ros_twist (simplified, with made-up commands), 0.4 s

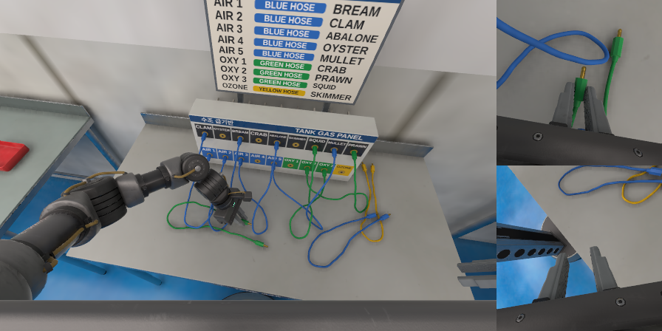R 220 -491 234, 10 53 -84, 75 -60 -29, 30. L 425 20 39, -15 -42 -89, -93 36 -1, 15. Base. Head 0 54. Camera 123 0 790, 58 0 -81, 0 -100 0

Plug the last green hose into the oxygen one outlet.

right_twist: {linear: {x: 0.000, y: 0.000, z: 0.000}, angular: {x: 0.00, y: 0.00, z: 0.00}}
right_gripper: {position: 0.030}
left_twist: {linear: {x: 0.031, y: 0.063, z: 0.239}, angular: {x: -0.02, y: -0.02, z: 0.63}}
left_gripper: {position: 0.000}
cmd_vel: {linear: {x: 0.000, y: 0.000}, angular: {z: 0.000}}
head: {pan: 0.00, tilt: 0.00}
